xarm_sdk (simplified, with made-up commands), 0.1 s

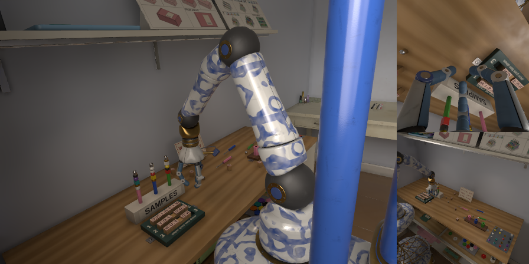R 448 -69 82, 0 4 -100, -18 98 4, 31, tips 0 -23 147, 20 11 146, -21 12 147. Base. Camera -125 484 546, 65 -69 -32, -74 -66 -9
arm.set_servo_cartesian([448.1, -68.9, 81.8, 178.0, 0.3, -169.8])
arm.set_gripper_position(184)
arm.move_thumb(0.0, -23.3, 146.6)
arm.move_index(20.0, 11.2, 146.3)
arm.move_middle(-20.7, 11.8, 146.9)
base.move(0.0, 0.0, 0.0)

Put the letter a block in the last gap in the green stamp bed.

arm.set_servo_cartesian([489.7, -114.1, 80.6, 179.1, 0.4, -165.8])
arm.set_gripper_position(182)
arm.move_thumb(0.0, -22.9, 146.0)
arm.move_index(20.1, 11.3, 146.3)
arm.move_middle(-20.7, 11.9, 146.9)
base.move(0.0, 0.2, 0.0)
